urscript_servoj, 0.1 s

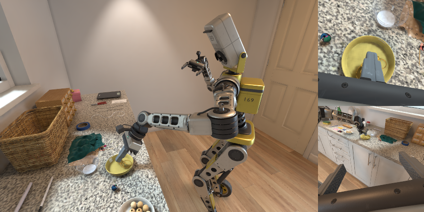R joints 37 46 2 135 -68 72 -27, 319 -108 290, 18 95 -24, 95 -10 30, 110. L joints 70 99 -81 104 -126 58 67, 398 611 44, 42 47 -77, 74 -67 0, 0. Torso joints 408. Camera 12 970 507, 43 -81 -41, -89 -46 -2
servoj([0.6525, 0.8013, 0.0347, 2.3517, -1.1802, 1.2545, -0.4794]) # right
rq_move(0) # right
servoj([1.2197, 1.7215, -1.4178, 1.8099, -2.2043, 1.0172, 1.1706]) # left
rq_move(255) # left
set_torso([0.408])

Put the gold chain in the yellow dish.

servoj([1.1988, 1.7083, -1.4402, 1.7929, -2.2276, 0.9806, 1.1971]) # left
rq_move(254) # left
